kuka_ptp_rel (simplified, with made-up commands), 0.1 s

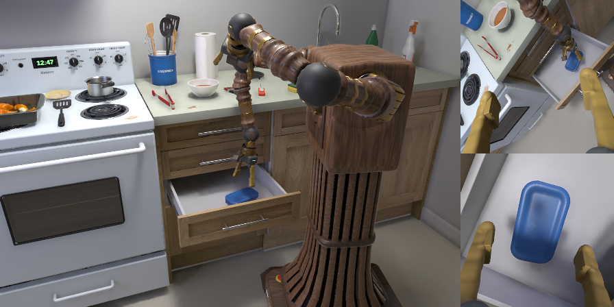R joints 96 11 4 106 -7 19 143, 361 -249 139, 14 9 -99, 53 -85 0, 100. L joints 114 44 95 106 130 60 -52, 422 36 695, 5 -74 -67, -89 27 -37, 100. Torso joints 351. Camera 506 1235 969, -5 -90 -43, -100 6 -1

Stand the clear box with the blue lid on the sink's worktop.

R: PTP_REL {A1 -2.09, A2 -0.02, A3 0.52, A4 -2.78, A5 0.10, A6 -0.74, A7 -0.24}
R: GRIP(100.0)
